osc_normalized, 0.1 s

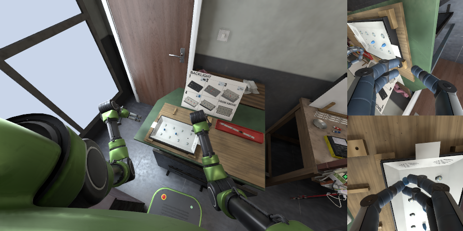R 562 8 926, -4 1 -100, -100 9 5, 0, tips 0 -9 144, 12 12 147, -12 0 143. L 512 406 958, 29 -63 -72, 33 77 -54, 22, tips 0 20 145, 12 -19 147, -12 -19 147. Base. Camera 103 23 1710, 55 17 -82, 29 -96 0

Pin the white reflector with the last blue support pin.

[-0.058, 0.046, -0.033, -0.002, 0.009, 0.001, 1.00, 0.000, 0.000, 0.000, 0.000, 0.000, 0.000, 0.000, 0.000, 0.000, 0.000, 0.000, 0.000, 0.000, 0.000, 0.000, 0.66, 0.000, 0.000, 0.000, 0.000, 0.000, 0.000, 0.000, 0.000, 0.000, 0.000, 0.000, 0.000]
